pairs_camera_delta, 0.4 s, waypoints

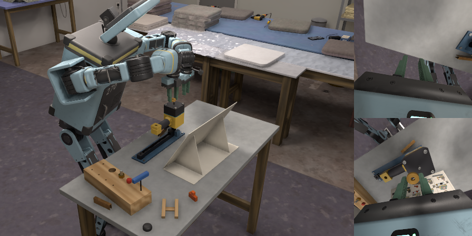R -21 -99 1853, -1 88 48, 75 -31 59, 31. L 51 -151 2136, -1 88 48, -51 41 -76, 29. Base. Camera 1042, 2 -88 -48

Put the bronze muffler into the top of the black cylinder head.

R: position x=+8 y=-5 z=+24 rotation rx=+0.0 ry=-2.3 rz=-1.3 grip=-4 | L: position x=+0 y=+0 z=-1 | base forward=+0 left=+0 turn_left=+0.0
